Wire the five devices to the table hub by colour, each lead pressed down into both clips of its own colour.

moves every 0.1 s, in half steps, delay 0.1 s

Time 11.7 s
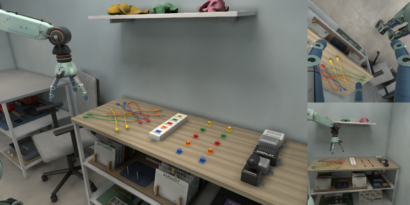C522 R404582486500600500409500541142t500418647i571541647m429541647e320502479

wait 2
B501498500
B502495499
B503493498
B503491498
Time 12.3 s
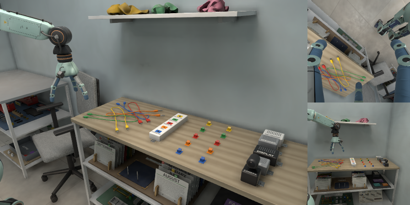C522 R406582485500600500409500541142t500418647i571541647m429541647e321502479

B504488498
B505486497
B506484496
B507482496
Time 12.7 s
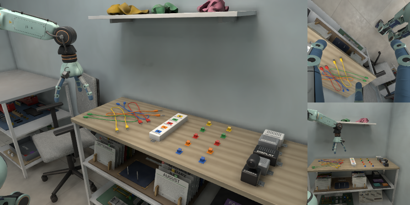C522 R412582484500600500409500542142t500418647i571541647m429541647e327502478

B507480496
B508478496
B509476495
B510474494
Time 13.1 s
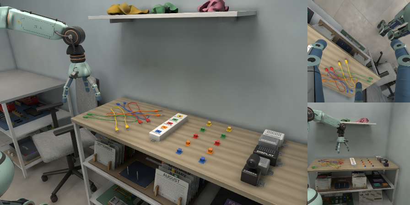C522 R421582482500600500410500543142t500418647i571541647m429541647e336502477

B510472494
B510471494
B511469494
B512468493
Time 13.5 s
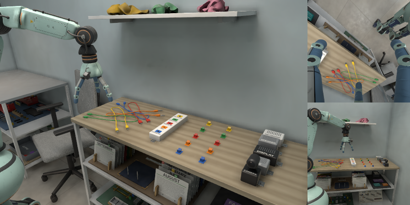C522 R435582478500600500411500545142t500418647i571541647m429541647e349502475

B513466493
B513465493
B513464493
B513464492
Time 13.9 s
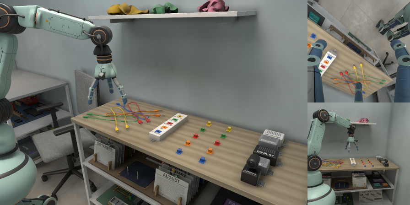C522 R451582474500600500411500547142t500418647i571541647m429541647e365502473

B513463492
B514462492
B514460492
B514460491
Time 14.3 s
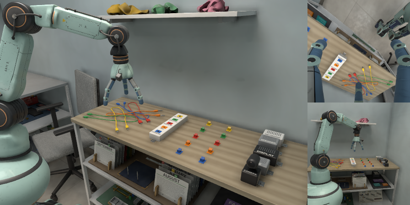C522 R468582469500600500413500549142t500418647i571541647m429541647e382502470

B514461491
B515460492
B515460492
B515460492
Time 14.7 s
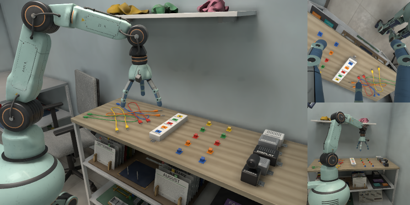C522 R487582462500600500414500551142t500418647i571541647m429541647e401502466

B514461492
B514460491
B514461491
B514461492
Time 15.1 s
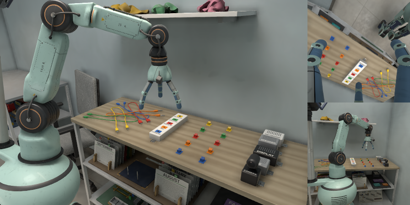C522 R505582456500600500415500553142t500418647i571541647m429541647e419502461

B514463493
B513464493
B513464492
B513465492
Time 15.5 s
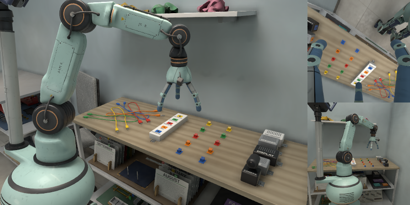C522 R522582449500600500417500555142t500418647i571541647m429541647e437502457

B513466493
B512468494
B511469493
B510471493
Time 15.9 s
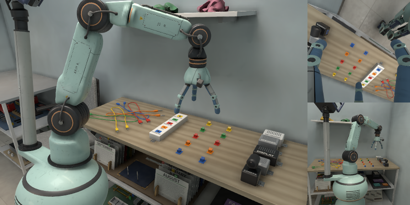C522 R538582443500600500418500557142t500418647i571541647m429541647e452502453

B510473494
B510474495
B509476495
B508478496
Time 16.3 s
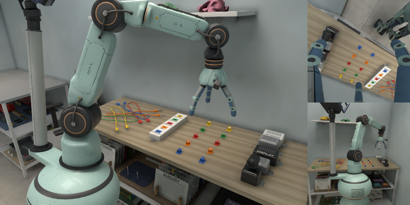C522 R550582438500600500419500558142t500418647i571541647m429541647e465502449

B507480496
B506482496
B506484496
B505486497
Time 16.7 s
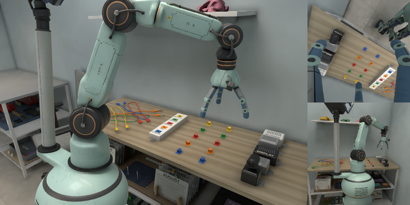C522 R559582434500600501420499559142t500418647i571541647m429541647e474502445

B505488498
B504491498
B503493498
B501495499
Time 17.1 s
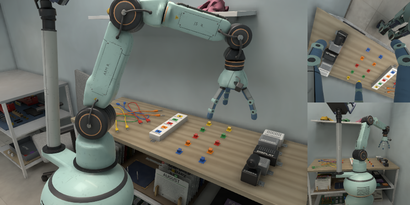C522 R564582432500600501420499560142t500418647i571541647m429541647e480502444

hold
hold
hold
hold
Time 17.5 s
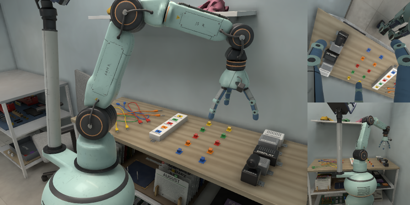C522 R564582431500600501420500560142t500418647i571541647m429541647e481502443

hold
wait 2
Rt500505500i496498500m504498500
Rt500511502i488493503m512493503
Rt500534507i475485506m525485506
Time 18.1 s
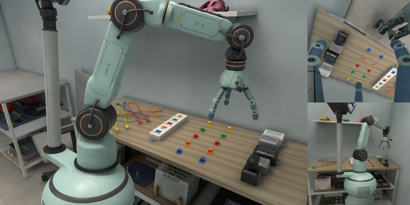C522 R564582431500600500420500560142t500420647i570540647m430540647e481502443

Rt500538505i475485504m525485504
Rt500539501i475485502m525485502
Rt500542491i475486498m525486498
Rt500542483i480489496m520489496
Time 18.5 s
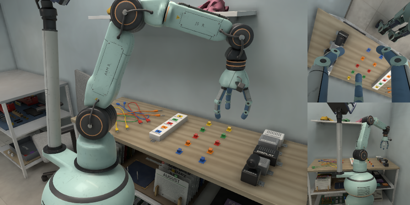C522 R564582431500600500420500560075t500461653i542524652m458524652e481502443

Rt500539475i485492495m514492495
Rt500532469m508496497
Rt500525472m504498498
Rt500516480
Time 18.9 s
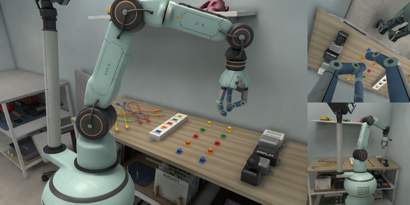C522 R564582431500600500420500560026t500513626i521512647m478512647e481502443

Rt500507487
R499504503
R490520519499502498500t500500495
R479538537497504497500t500499496
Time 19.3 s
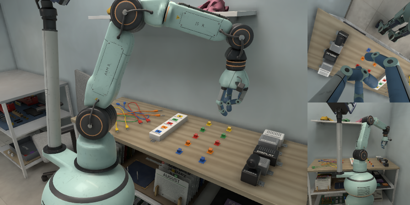C522 R564582431500600500420500560034t500529604i520512647m480511647e481502443

R468560558495506493500
R458578574493506492500
R449590584492508490500
R447596589492510490500
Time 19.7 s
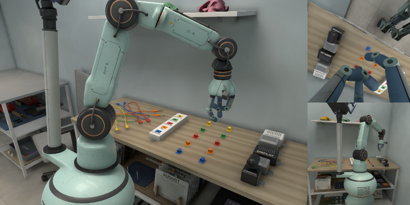C522 R558595443504600497423505563033t500528600i520512647m480511646e475501447

R447596591492510488500t500500501
R446596593492510488500
R444588598490512489500t500501502
R441578604490512489500
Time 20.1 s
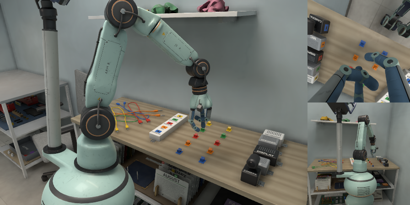C522 R546616462512599489429517568033t500528601i520512647m480511646e473501452

R436564612490512489500
R431550618490514489500
R428532621490514489500
R427518623490514489500
